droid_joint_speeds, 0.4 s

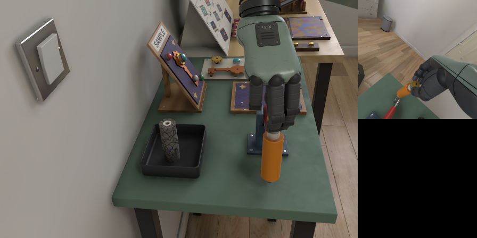R joints 7 27 79 39 -109 -89, 603 55 180, 0 0 -100, -8 100 0, 17, tips 20 38 148, 30 74 150, 9 75 149, -13 52 67. Torso joints 782. Base. Camera 688 538 530, 13 -80 -58, -99 -9 -10

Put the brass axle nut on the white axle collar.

[0.00, -0.01, -0.04, -0.01, 0.04, -0.03, 0.98, 0.000, 0.000, 0.000, 0.000, 0.000, 0.000, 0.000, 0.000, 0.000, 0.000, 0.000, 0.000, 0.000, 0.000, 0.000, 0.000]
